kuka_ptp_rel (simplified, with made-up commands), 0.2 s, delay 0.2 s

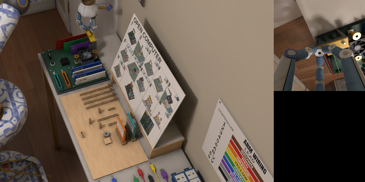R joints -46 61 -38 55 34 74 156, 596 305 109, 1 0 -100, -78 -63 0, 15, tips 0 -15 145, 14 7 146, -13 8 146. Torso joints 522. Base. Camera 121 -1083 1516, 29 55 -78, 91 -40 6

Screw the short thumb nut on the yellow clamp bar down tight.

PTP_REL {A1 -0.06, A2 0.39, A3 -0.58, A4 -0.51, A5 0.53, A6 0.37, A7 3.59}
GRIP(31.9)
